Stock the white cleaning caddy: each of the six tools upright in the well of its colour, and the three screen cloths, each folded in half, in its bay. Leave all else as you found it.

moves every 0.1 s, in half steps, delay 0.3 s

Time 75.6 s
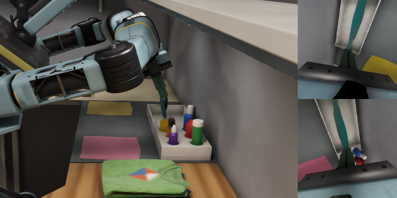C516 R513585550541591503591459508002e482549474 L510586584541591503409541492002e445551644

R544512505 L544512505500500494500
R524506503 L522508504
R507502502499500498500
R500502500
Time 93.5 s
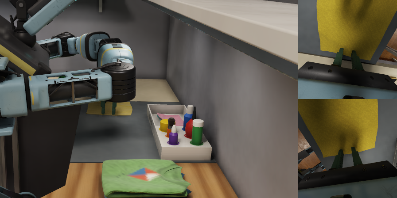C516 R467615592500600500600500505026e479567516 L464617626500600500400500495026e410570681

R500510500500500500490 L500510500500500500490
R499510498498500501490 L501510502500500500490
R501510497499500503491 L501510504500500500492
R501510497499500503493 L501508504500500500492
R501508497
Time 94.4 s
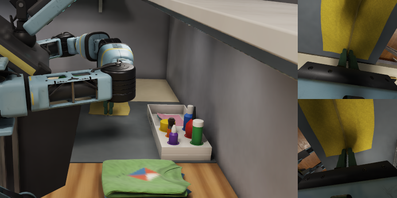C516 R466615592499600500600501505007e479568516 L464617626500600500400500495008e410570681

R500504500498500501500 L501504502
hold
hold
R499482498 L501482502
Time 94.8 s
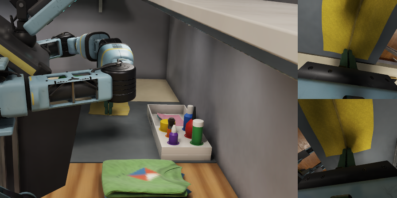C516 R466615592500600501600500505002e480568516 L465617626500600500400500495002e410570681

R500456500 L501456502
R502430499 L500430500
R502418499 L499416498
R510418493499500498500e492450496 L510416493499500498500e515460489
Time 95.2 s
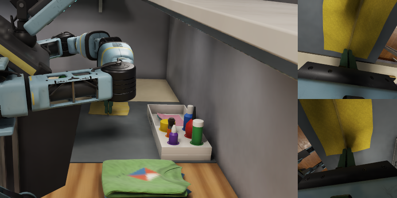C516 R466613592500600500600500505002e479567516 L465614626500600500400500495002e410570681

R524428482500500494500e497446484 L524426482500500494500e524460482
R548446466500500485500e501440462 L545446465502500487500
R567464452500498481500e508452445 L565462452503500482500
R579472444502498479500e512468433 L577470444502498479500
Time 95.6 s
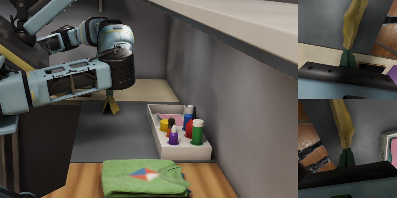C516 R468596591501600500600499505002e478558516 L466597625502600500400502495002e412563679

R584478440501498477500 L582474441501498477500
R584482440501498477500 L582478441501498477500
R584484442501498477500 L584480440500498475500
R587486443501498477500 L584486442503498476500
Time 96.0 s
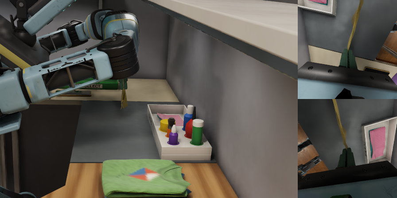C516 R482588580515599501599485506002e479548506 L480589615515599501401515494002e422557672

R588490445502498479500 L588490445503500476500
R585496450500500481500e503498449 L585496450502500479500e543492451
R582500455501500483500 L583502457501498483500e537496451
R580502460501498483500 L578506463501498485500e535500451
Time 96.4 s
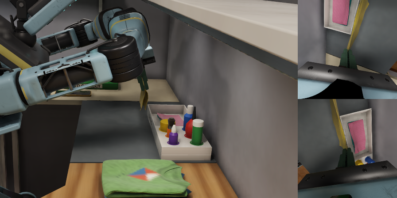C516 R501585568531595503595468507002e482547492 L498585602531595503405531493002e434555661

R577508465501498485500 L577510465501500485500e532502454
R576512468500500487500e507526475 L578516467500500485500
R573514471501500489500 L573518473500500487500
R560514477501500491500 L560518479501500491500
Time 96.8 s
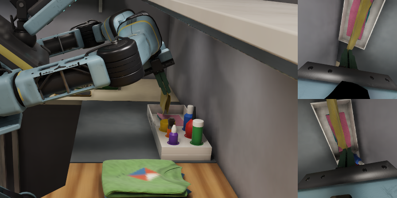C516 R518585558543590504590457508002e483547482 L515586592542591504410542493002e442554649

R543510482500500494500 L544514486500500494500
R521504493 L521508493
L506504500
R500500500
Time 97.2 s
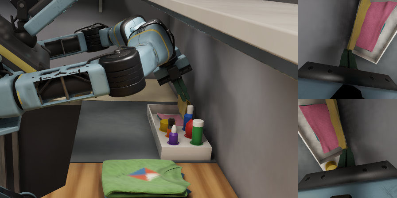C516 R532588552549587504587451507002e484552478 L529589586548587504413549493002e448556639

hold
L500500500
hold
hold
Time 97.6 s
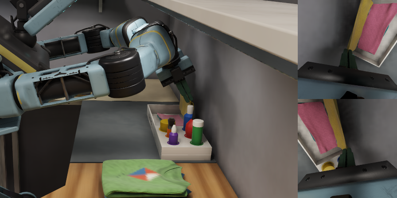C516 R534588552550587504586450508002e484553478 L531590586549587504413550493002e449556637

hold
hold
R498520501 L500520500
R496540499 L496540501
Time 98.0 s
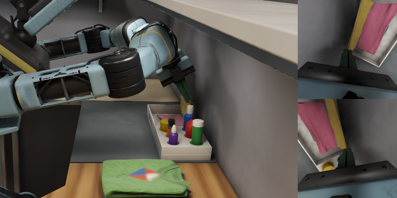C516 R534588552550587504586450508002e484553477 L531590586549587504413550493002e449556637

R485550499500500506500 L483550499501500504500
R470546497499500511500 L470546499501498508500
R461542496500500513500 L461544498500498513500
R459540496500500513500 L461542498498500513500
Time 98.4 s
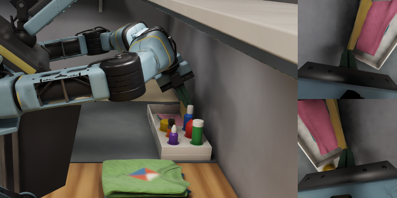C516 R533593552549587504587451508002e484555477 L530595586549587504413549493002e449559638

R459542496498500513500e501512491 L461542496499500515500e497512509
R459542496498500513500e500510494 L459542496499500515500e495510512
R461536496499500515500 L460536498499500515500
R463532495499500517500 L461532498499500517500
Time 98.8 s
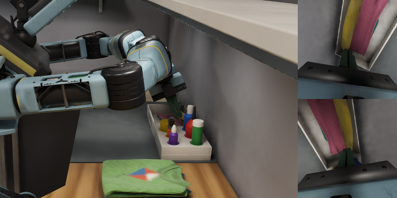C516 R525603551541591504591459508002e485560475 L522604585541591504409542492002e449563641

R469522495497500518500 L470522499499500517500
R478512496499500515500 L479512498499500515500
R489504499
R497502499499500503500
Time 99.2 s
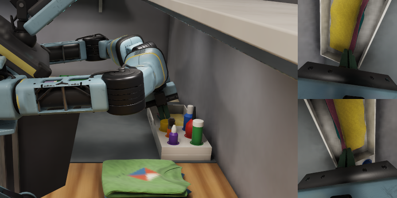C516 R518609551532595503594468508002e485563474 L514611585532595503406532492002e448566643

L500500500
hold
R500498500500500500511 L500500500500500500511
L500498500
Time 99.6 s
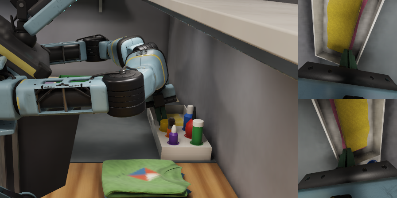C516 R515611550526597502596474509002e485564474 L512613585526597502404526492002e448566643

R500496500 L500496500
hold
hold
L500500500
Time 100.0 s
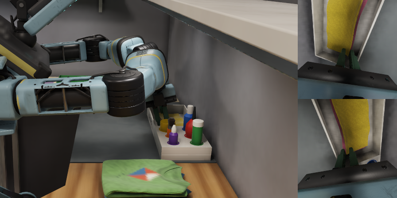C516 R515611550526597502596474509013e485564474 L512612585526597502404526492013e448566643

hold
R500496500 L500496500
R496480499 L496480499
R487460498 L487460498
R473442494 L470440499
R457430490500500500522 L456432501500500500522e485460517
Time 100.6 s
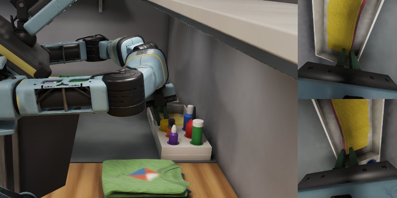C516 R515610550526597502596474509013e485563474 L512612585526597502404526492013e448566643

R439434486 L437434505
R424442480e488462476 L420444506e485478519
R421452475e488466476 L416454508e474476536
R426458477e489472478 L423460508e473470534
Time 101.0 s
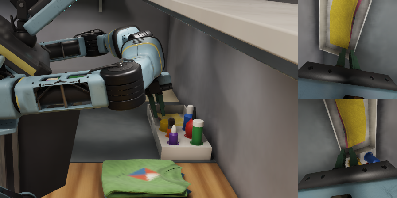C516 R511601549526597502596474509013e484558472 L507603585526597502404526492013e446560645

R442470483 L439470507e476476524
R461480489 L459480504
R482490495 L482492502
hold
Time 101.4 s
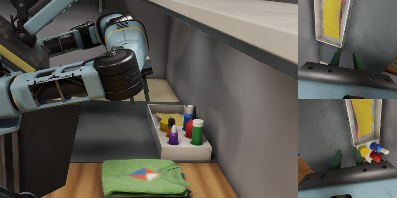C516 R493588544526596502596474509035e482551468 L489590586526596502404526492035e440554652

L500500500
hold
hold
hold
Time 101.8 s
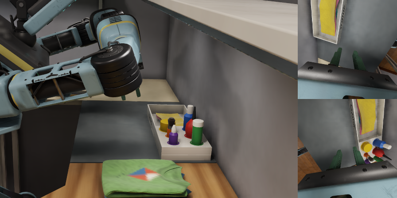C516 R488585543526597502596474509035e481549467 L484587587526597502404526492035e439553654

hold
hold
hold
hold
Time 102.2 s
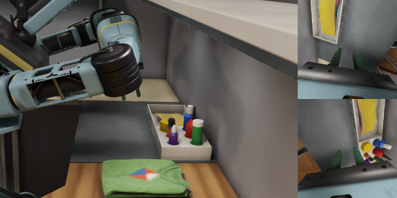C516 R488585543526597502596474509035e481549467 L484587587526597502404526492035e439553654

hold
hold
hold
hold
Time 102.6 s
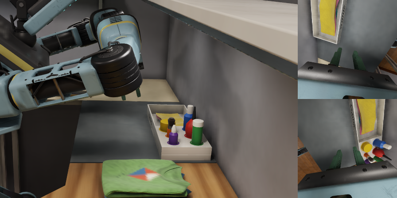C516 R488585543526597502596474509035e481549467 L484587587526597502404526492035e439553654

done
